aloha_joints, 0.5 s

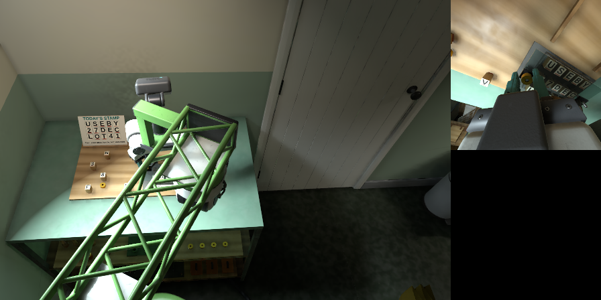R joints -4 66 -100 125 64 -96 61, 527 374 85, 0 0 -100, 93 -36 0, 30. Torso joints 499. Base. Camera -98 -224 1266, 57 21 -79, 41 -91 6
[-0.067, 1.144, -1.750, 2.187, 1.119, -1.680, 1.062, 0.32, 0.499, 0.000, 0.000, 0.000]

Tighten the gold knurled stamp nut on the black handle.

[-0.101, 1.313, -1.857, 2.212, 1.191, -1.506, -0.026, 0.31, 0.499, 0.000, 0.000, 0.000]
